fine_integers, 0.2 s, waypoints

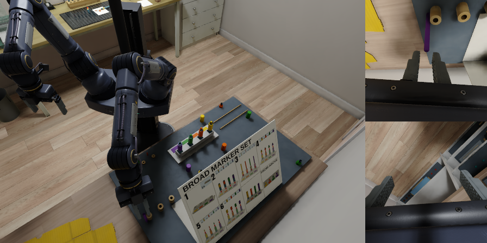R 390 -201 1077, 0 0 -100, 0 100 0, 110. L 710 227 969, 44 25 -87, -50 87 0, 20. Base. Camera 905 366 1726, -62 -4 -78, -9 100 2
38980,-20090,107722,3,-31395,6,11000,71025,22697,96935,-6739,25402,1822,1992,0,0,0

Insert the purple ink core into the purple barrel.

38982,-20083,107724,3,-31405,11,11000,71036,22664,95958,-6737,25402,1821,1992,7,-8,-2
